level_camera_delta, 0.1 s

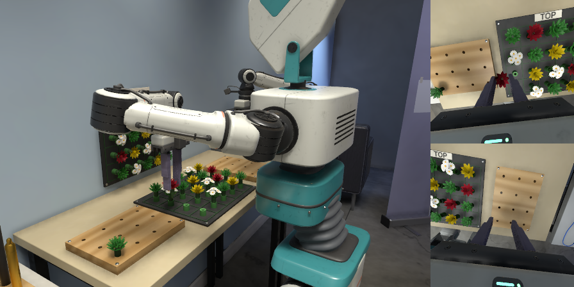R 128 319 1310, -1 100 0, 52 0 85, 53. L -134 375 929, -1 100 -1, 52 1 85, 37. Base. Camera 489, 0 25 97, 100 0 0

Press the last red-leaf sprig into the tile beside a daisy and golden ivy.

R500500500500500500500 L531503526501500499497
